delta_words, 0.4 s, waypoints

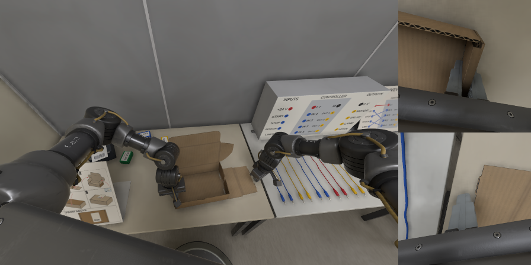R 297 746 348, 0 100 0, -83 0 -55, 0. L -115 731 264, 0 100 0, -98 0 -18, 9. Base. Camera 1544, 0 74 67, 100 0 0

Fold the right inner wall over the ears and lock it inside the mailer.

R left 4 down 8 tipaway 0 L left 1 down 8 tipaway 0 close 5 B500500500
